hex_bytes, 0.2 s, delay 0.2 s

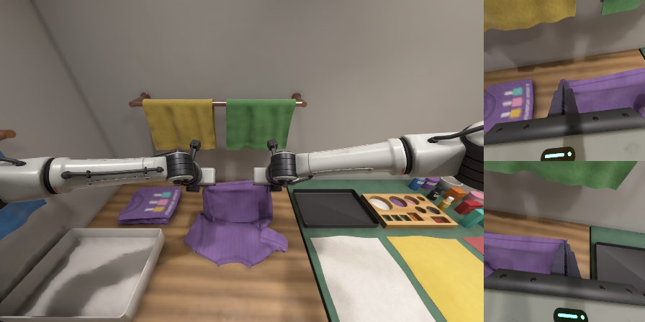R 100 430 465, 1 78 63, 100 -1 0, 3. L -145 432 464, 0 78 63, 100 0 0, 3. Base. Head 0 35. Camera 1359, 0 57 82, 100 0 0

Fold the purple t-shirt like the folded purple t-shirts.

7F47FA957800815800F8A7F680495880080F801FEE800800800800800
